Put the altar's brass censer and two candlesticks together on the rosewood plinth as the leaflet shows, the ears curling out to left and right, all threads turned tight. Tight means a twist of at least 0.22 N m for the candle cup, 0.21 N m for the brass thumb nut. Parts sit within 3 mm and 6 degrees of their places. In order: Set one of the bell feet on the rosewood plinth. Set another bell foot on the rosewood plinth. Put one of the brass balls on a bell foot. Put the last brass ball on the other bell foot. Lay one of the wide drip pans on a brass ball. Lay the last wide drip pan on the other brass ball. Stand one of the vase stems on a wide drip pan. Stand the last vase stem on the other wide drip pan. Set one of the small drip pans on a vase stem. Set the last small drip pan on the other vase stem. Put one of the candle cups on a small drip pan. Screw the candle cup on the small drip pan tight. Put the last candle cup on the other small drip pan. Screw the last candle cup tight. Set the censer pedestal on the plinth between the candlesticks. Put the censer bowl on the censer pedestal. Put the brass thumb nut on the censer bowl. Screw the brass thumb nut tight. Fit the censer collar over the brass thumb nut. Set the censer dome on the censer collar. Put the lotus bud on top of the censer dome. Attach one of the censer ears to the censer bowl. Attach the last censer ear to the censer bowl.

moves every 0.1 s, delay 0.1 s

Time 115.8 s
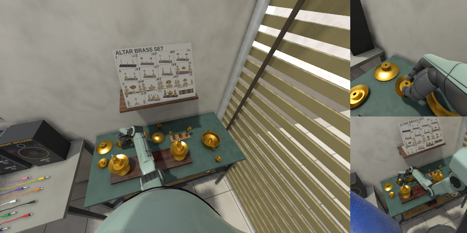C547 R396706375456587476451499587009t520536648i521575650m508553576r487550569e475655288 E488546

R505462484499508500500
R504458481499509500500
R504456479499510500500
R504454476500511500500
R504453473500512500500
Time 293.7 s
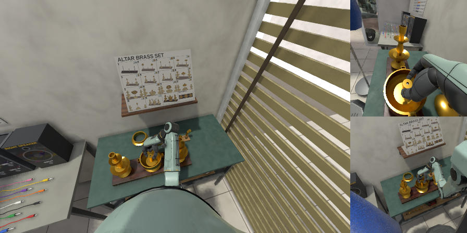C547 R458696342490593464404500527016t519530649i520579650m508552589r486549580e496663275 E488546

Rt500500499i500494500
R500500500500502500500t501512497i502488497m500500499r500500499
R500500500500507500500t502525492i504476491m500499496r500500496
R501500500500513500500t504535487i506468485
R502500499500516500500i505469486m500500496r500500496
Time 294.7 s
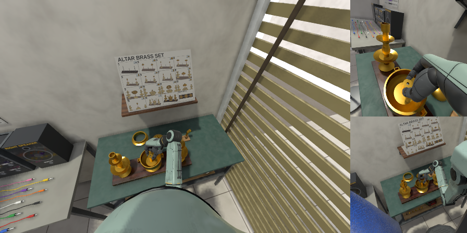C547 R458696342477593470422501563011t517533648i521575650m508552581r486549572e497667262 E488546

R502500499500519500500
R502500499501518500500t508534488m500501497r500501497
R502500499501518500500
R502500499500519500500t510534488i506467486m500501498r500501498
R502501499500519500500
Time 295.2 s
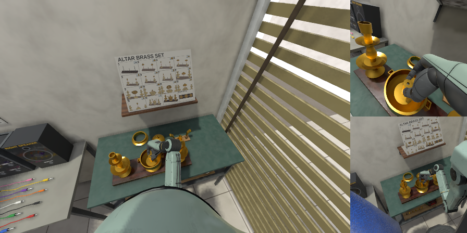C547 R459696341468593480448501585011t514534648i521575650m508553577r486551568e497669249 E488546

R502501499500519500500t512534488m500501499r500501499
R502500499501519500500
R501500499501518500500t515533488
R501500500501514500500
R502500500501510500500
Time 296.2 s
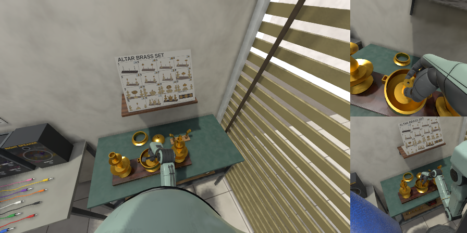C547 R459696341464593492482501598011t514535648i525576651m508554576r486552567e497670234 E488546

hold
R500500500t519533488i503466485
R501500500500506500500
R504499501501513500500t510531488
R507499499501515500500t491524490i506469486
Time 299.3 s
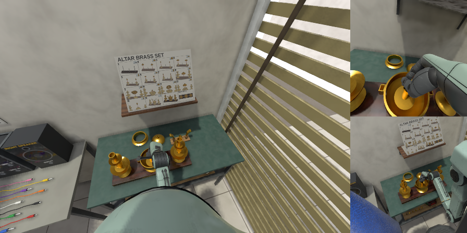C547 R457696343461592504506498600000t537556639i528561649m508554576r486552567e499670230 E488546

R507501492t492470505i493525505m499499512r500498507
Rt493470505i494528504r500499507
Rt491475506i495527502m500500506r500499507
Rt489487504i497511499
R498501500t494495503i498505499m500500502
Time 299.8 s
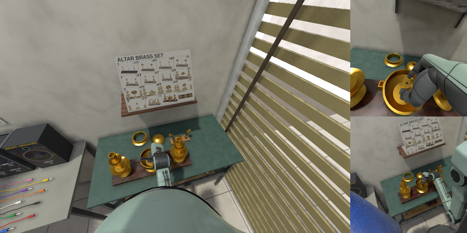C547 R459696342462592503507500600029t524524645i518593654m508553588r486548578e498669229 E488546

Rt498501502
Rt500504501
hold
hold
Rt500502501
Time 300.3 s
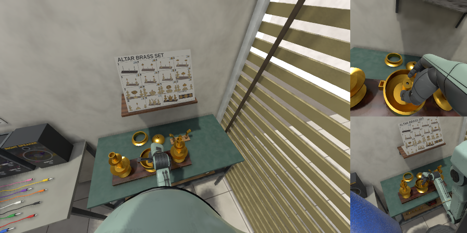C547 R459696341462593503506500600030t520525647i518595653m508553590r486548580e499669229 E488546

hold
hold
R501500500500499500500
R501500501500493500500
R500500501500487500500t499500500
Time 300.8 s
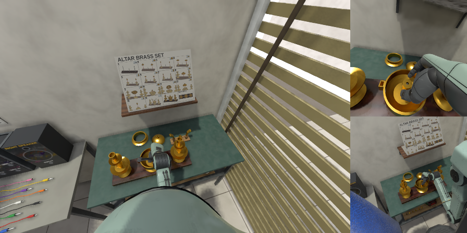C547 R459696341462593502504500600028t520526648i518595653m508553590r486548580e499669229 E488546

R499500502500484500500
R499500502500483500500
R500499501500484500500
R500499501500484500500
R500499501500484500500
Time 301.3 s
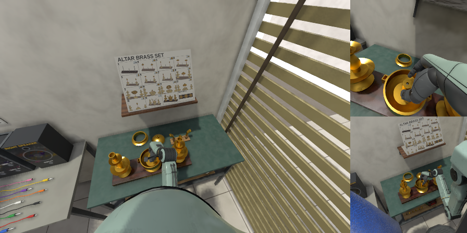C547 R459696341464593491474500597028t519526648i518595653m508553590r486548580e497670236 E488546

R500500502500484500500
R499500502500484500500
R499500502499483500500
R499500501499484500500
R499499501500485500500
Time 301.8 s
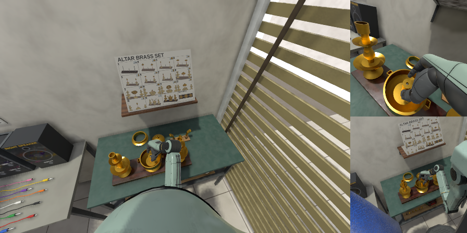C547 R459696342469593480445500584028t519526648i518595653m508553590r486548580e497670247 E488546

R500499500500491500500
hold
R500500500
R500500500500500500500
hold
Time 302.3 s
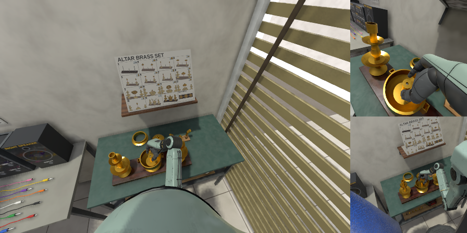C547 R459696342471593476436500577028t519526648i518595653m508553590r486548580e497669252 E488546

hold
R500500500500501500500i499526496
R500500500500502500500t500503500i499524496
hold
Ri501504499
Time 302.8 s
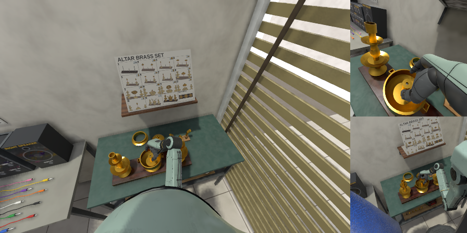C547 R459696342471593477438500578038t519527648i517616650m508553590r486548580e497669252 E488546

Rt500502501i501499501
Rt500501500i501497501
Rt500501500
R500500499500501500500t500502500i501499501
R500500499500506500500t500501500i501500500
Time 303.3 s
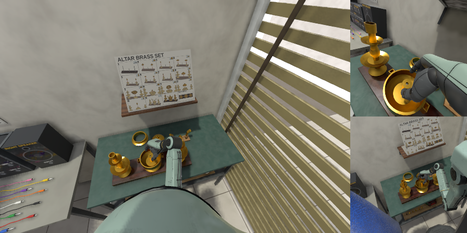C547 R459696342471593477438500578035t520530649i518615650m508553590r486548580e497669252 E488546

R500500499500512500500
R501500499500515500500t500496500
R501500499500516500500i500499500
R501500498500517500500
R500500498500517500500t500497500i500498500
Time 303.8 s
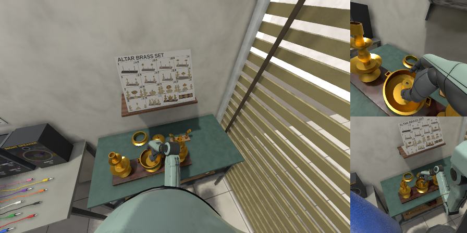C547 R459696342466593485459500591037t519527649i519615651m508553590r486548580e497670244 E488546

R500500499501517500500t500497500
R500500499501517500500t500497500i500498499
R500500498500517500500t500497500
R500500498500517500500t500497500i500498500
R500501499500517500500i500495500
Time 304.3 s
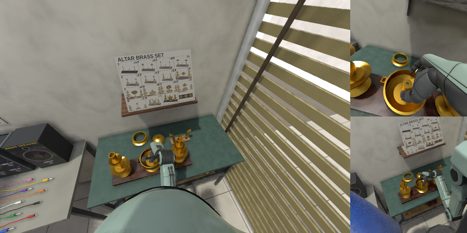C547 R459696341462593497491500600040t519523649i519611650m508553590r486548580e497670233 E488546

R500501498500515500500t500498500
R500500499500509500500t500498500
Rt500498500i500496500
Rt500498500i500495500
R500500500
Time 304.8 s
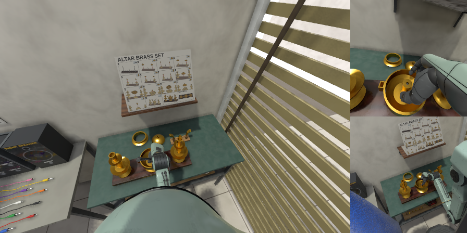C547 R459696341462593503509500600039t519520649i519605650m508553590r486548580e499669228 E488546

Rt500498500i500496500
Ri500494500
R500500500500502500500i500491500
R500500500i500490500
Rt500499500i500489500
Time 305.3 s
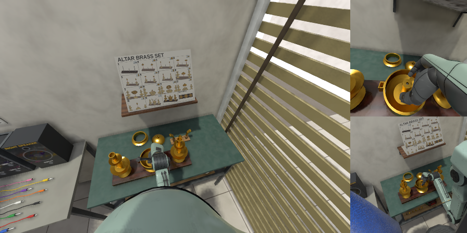C547 R459696341462593504511500599036t519519649i519595650m508553590r486548580e499669228 E488546

R500500500500501500500t501505500i501496500m500500499r500500499
Rt501518498i502487498m500500497r500501497
Rt500502500i500497500m500499500r500501500
Rt499500500m500500501r500500501
Rt500498500i499501500
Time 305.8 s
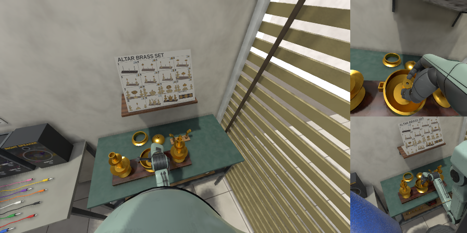C547 R459696341462593504512500599021t520527648i520583650m508552588r486549579e499669228 E488546

Rt501513498i501488498m500500498r500500498
Rt500501500i500501500m500500501r500500501
Rt500498501m500500501r500500501
hold
hold
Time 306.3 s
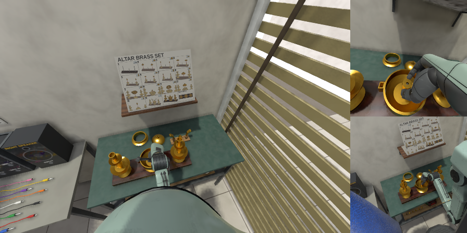C547 R459696341462593504512500599022t519527649i520584650m508552590r486548580e499669228 E488546

R500500501500492500500
R500500501500485500500
R500500502500483500500
R500500502500483500500
R500500502500482500500
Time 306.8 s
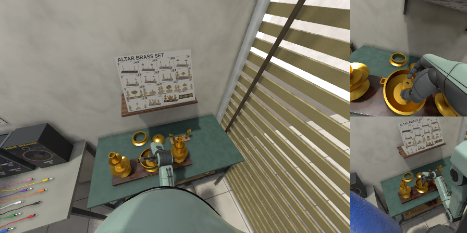C547 R459696341463593496490500600023t520526649i520586650m508552590r486548580e498670231 E488546

R500500501500482500500
R499499501500483500500
R499499501500483500500
R500500501500483500500
R500500502500483500500
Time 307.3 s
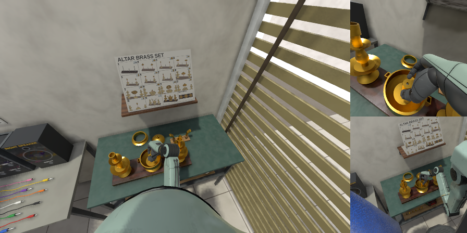C547 R459696342466593485458499591023t520526649i520586650m508552590r486548580e497670241 E488546

R499500502499483500500
R499500501499484500500
R500499501500490501500
R500499500
hold
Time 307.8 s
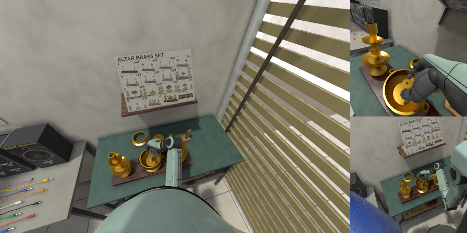C547 R459696342470593477436499577023t520526649i520586650m508552590r486548580e497669252 E488546

hold
R500500500500501499500t500503500i500499500
R500501501500502499500t500506500i500496500
Rt500506500
Rt500505500i500495500
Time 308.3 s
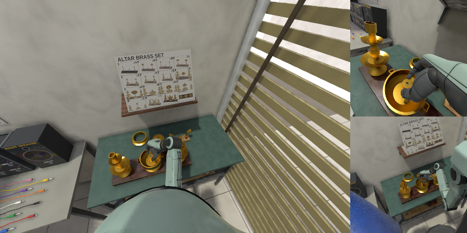C547 R459696342471593477438500578019t520530649i520584650m508552590r486548580e497669252 E488546

Rt500500499i500495500
Ri500495500
Rt500499500i501495500
R500500500500501500500i501495500
R500499499500506500500i500499500
